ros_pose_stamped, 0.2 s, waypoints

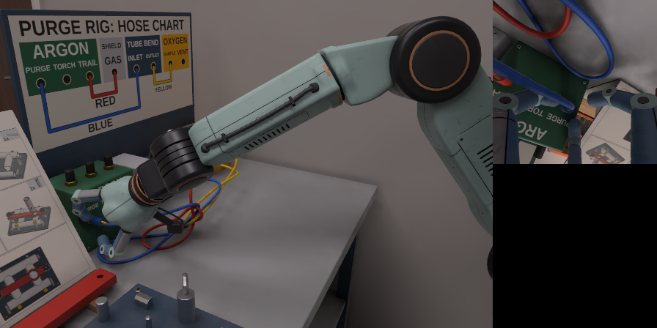R 657 221 59, 76 2 -65, -2 100 0, 40, tips 0 -28 133, 23 13 133, -25 14 133. Base. Camera 142 628 419, 44 -82 -36, -88 -48 2
pose: {position: {x: 0.6567, y: 0.2206, z: 0.0593}, orientation: {x: -0.008, y: 0.908, z: 0.005, w: 0.418}}
gripper: {position: 0.0397}
thumb: {thumb_x: 0.0000, thumb_y: -0.0284, thumb_z: 0.1332}
index: {index_x: 0.0232, index_y: 0.0132, index_z: 0.1328}
middle: {middle_x: -0.0248, middle_y: 0.0140, middle_z: 0.1326}
base: {forward: 0.0000, left: 0.0000, turn_left: 0.000}

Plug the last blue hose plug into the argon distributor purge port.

pose: {position: {x: 0.6470, y: 0.2190, z: 0.0708}, orientation: {x: -0.014, y: 0.906, z: 0.007, w: 0.422}}
gripper: {position: 0.0372}
thumb: {thumb_x: 0.0000, thumb_y: -0.0274, thumb_z: 0.1326}
index: {index_x: 0.0234, index_y: 0.0133, index_z: 0.1330}
middle: {middle_x: -0.0231, middle_y: 0.0134, middle_z: 0.1323}
base: {forward: 0.0002, left: -0.0001, turn_left: 0.001}
